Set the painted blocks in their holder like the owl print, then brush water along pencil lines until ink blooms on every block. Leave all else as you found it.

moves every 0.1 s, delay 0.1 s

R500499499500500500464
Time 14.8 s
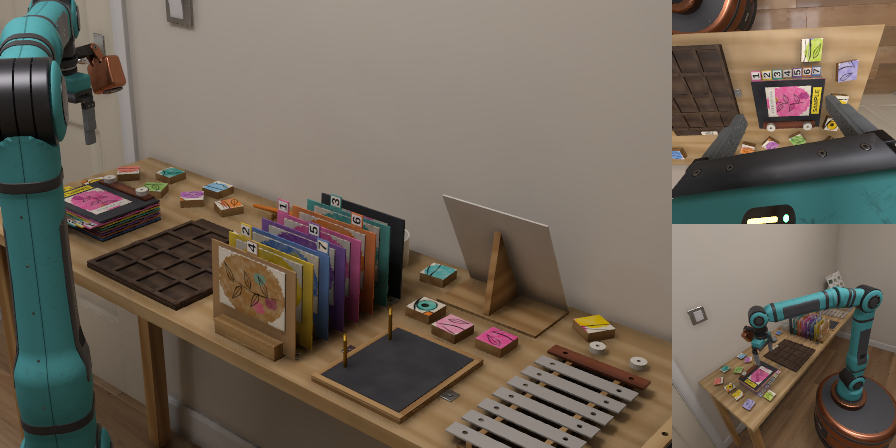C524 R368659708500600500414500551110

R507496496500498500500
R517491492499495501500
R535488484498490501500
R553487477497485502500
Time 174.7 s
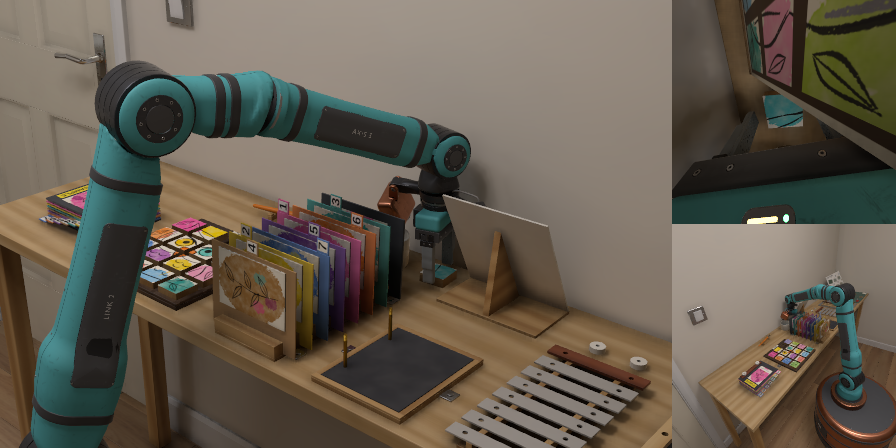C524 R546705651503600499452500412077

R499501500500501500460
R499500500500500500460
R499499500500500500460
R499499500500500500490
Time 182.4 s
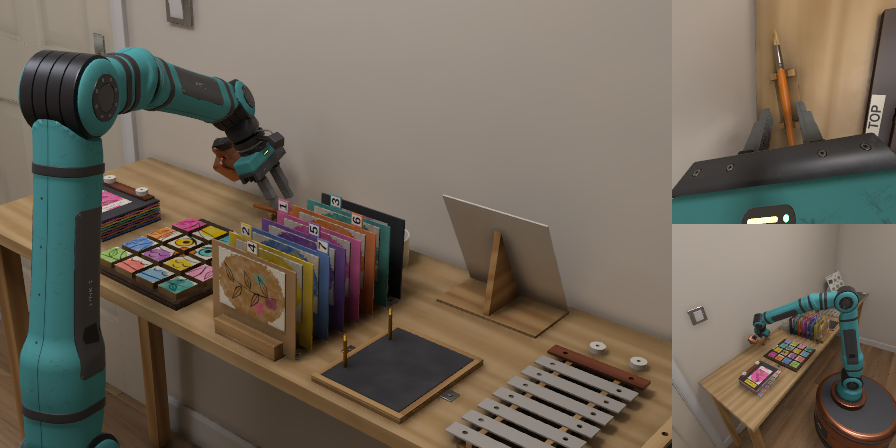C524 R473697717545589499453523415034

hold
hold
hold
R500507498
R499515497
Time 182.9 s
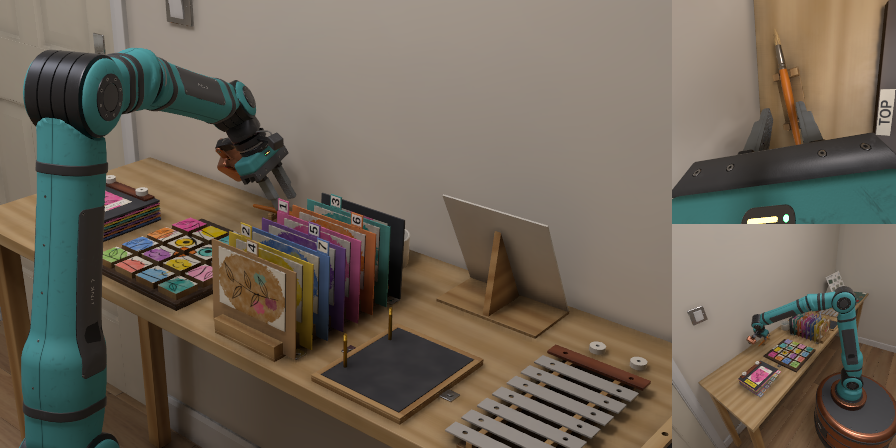C524 R474698718546589498450524417034

R499519497
R499517498
R500511499500501500500
R500506499500501500466
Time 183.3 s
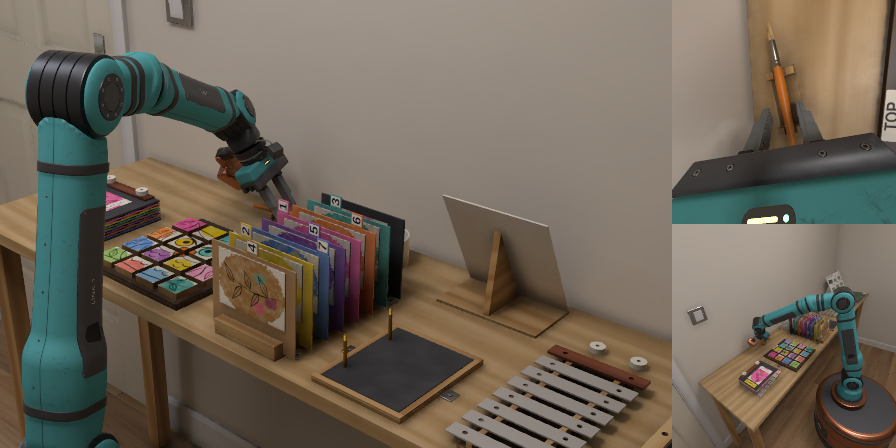C524 R474703718546589498451524416034

hold
hold
hold
hold
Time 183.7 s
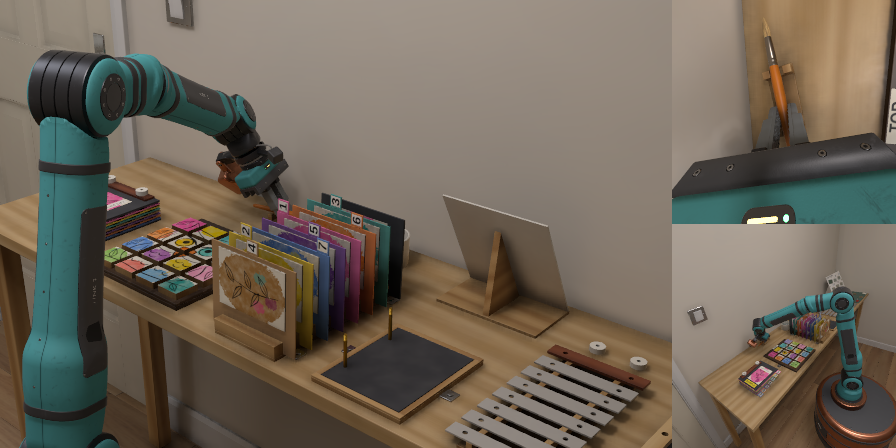C524 R474705718546589497450524417012

hold
R500491499
R500483498501501500500
R500476492503505502500
R501474483505511505500
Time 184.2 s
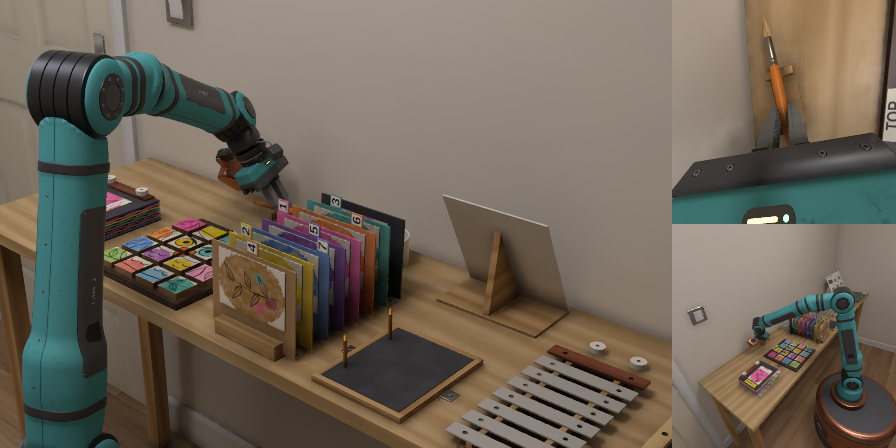C524 R474702717546589498449524417012

R503474472509520509500
R504476463513527512500
R506477458516533513500
R508479456517536513500
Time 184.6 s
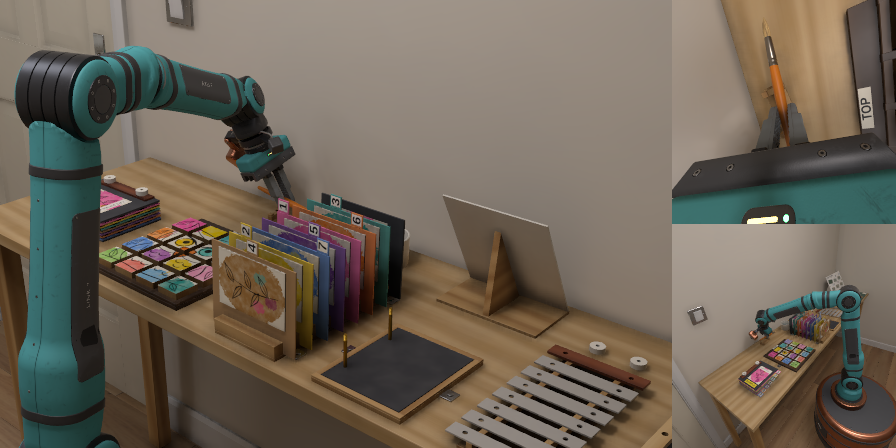C524 R475695709537593498430526434012

R512479458517539511500
R515479461517540510500
R519479464517541508500
R522479468518542507500
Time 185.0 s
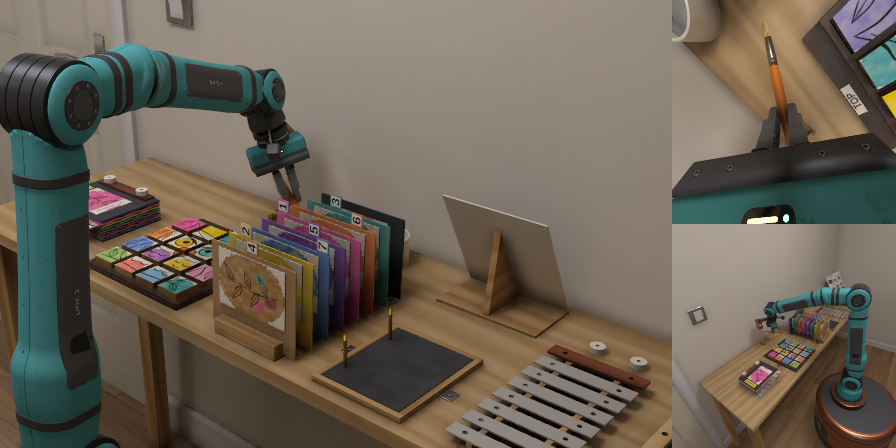C524 R479688696525597504406525475012

R526478472518542506500
R530478476518542504500
R533477480517542502500
R536477484517542501500
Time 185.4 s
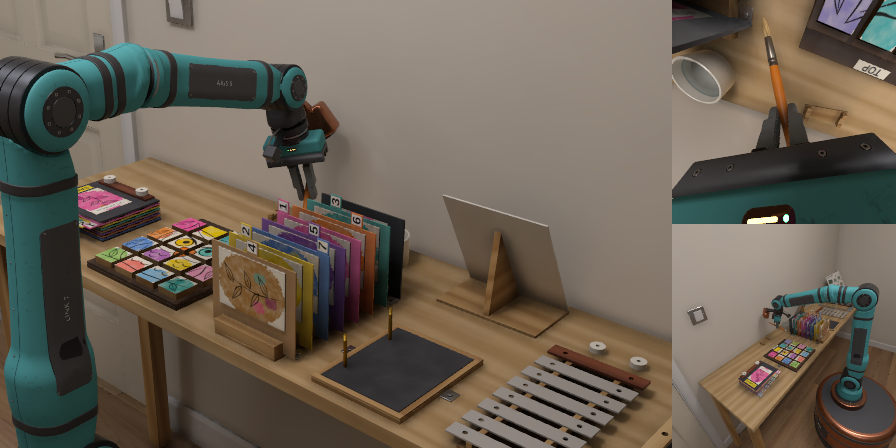C524 R487681687522597513405518526012

R539476487517541499500
R542477489517540497500
R544477489517539494500
R547477488516538491500
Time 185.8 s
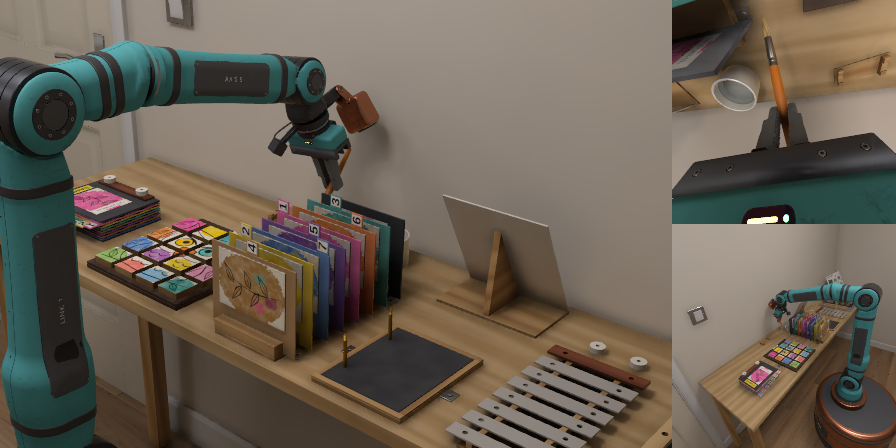C524 R500674683530593519427509568012

R549478486514538489500
R551479482512537487500
R553481478509536485500
R553483475507534484500
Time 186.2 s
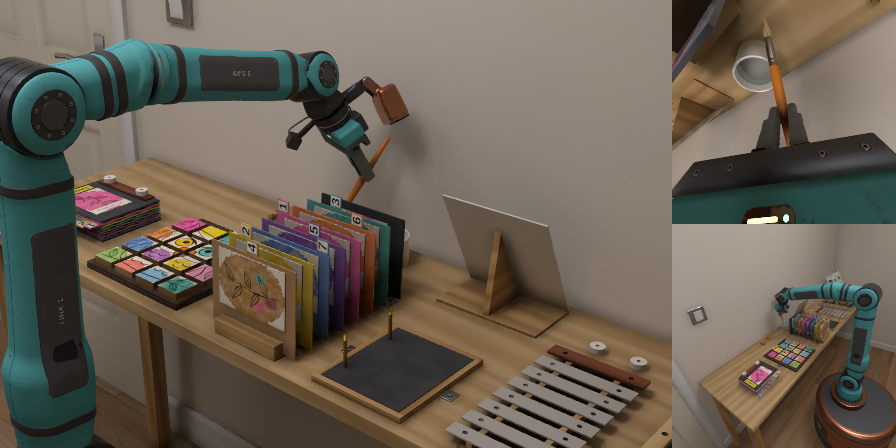C524 R516668678548586517463503593012

R548488475505531485500
R540494478503525487500
R527508484501517491500
R515522491500510494500
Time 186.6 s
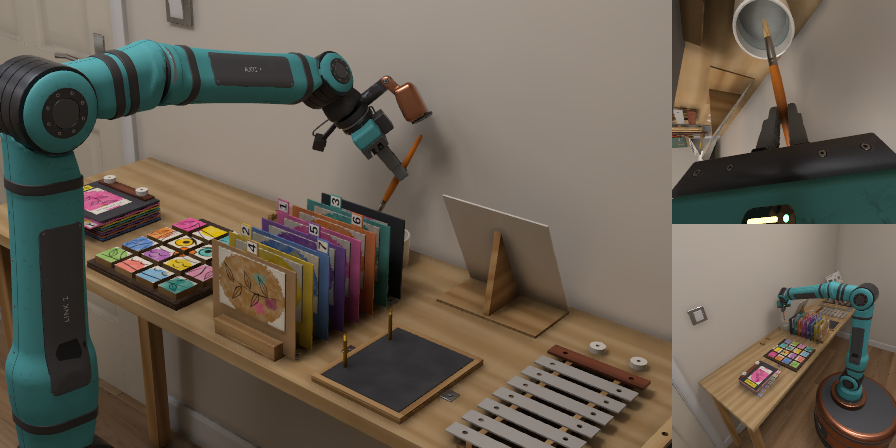C524 R532664670564577503496500600012

R506534496
R501537498
R499527498
R499515499
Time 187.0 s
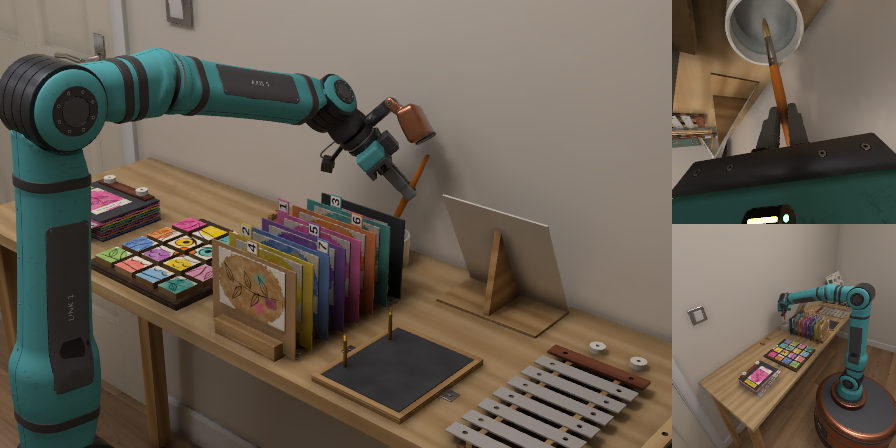C524 R534675669567574499502500600012

hold
hold
hold
hold
R499484500
